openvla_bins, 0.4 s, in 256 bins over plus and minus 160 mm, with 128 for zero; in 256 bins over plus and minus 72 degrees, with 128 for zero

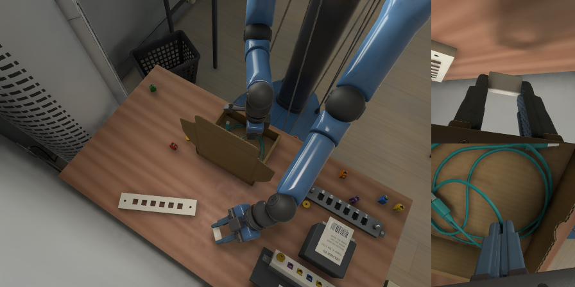R 125 -29 969, 1 46 89, 8 -88 46, 3. L 11 267 834, -70 47 53, 29 88 -39, 37. Base. Camera 944, -1 -40 -92

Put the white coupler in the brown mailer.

128 117 102 128 128 128 1 128 117 103 128 128 128 85 128 128 128
